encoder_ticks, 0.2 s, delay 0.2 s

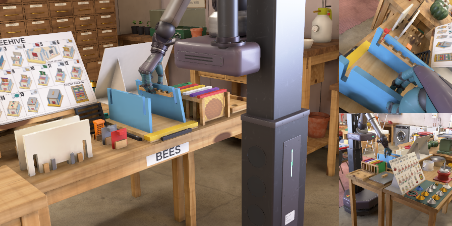R joints 34 59 27 99 6 36 -113, 471 -17 135, -3 -14 -99, -2 99 -14, 17, tips 15 30 124, 23 62 125, 6 62 125, -10 43 56, -22 42 51. Torso joints 813. Base. Camera -789 968 501, 74 -61 -28, -65 -76 -5
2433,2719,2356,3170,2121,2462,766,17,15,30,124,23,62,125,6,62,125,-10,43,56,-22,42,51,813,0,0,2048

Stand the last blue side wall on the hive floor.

2526,2782,2393,3121,2141,2540,675,2,17,56,114,21,48,120,5,50,120,-10,43,56,-21,42,51,812,0,0,2048
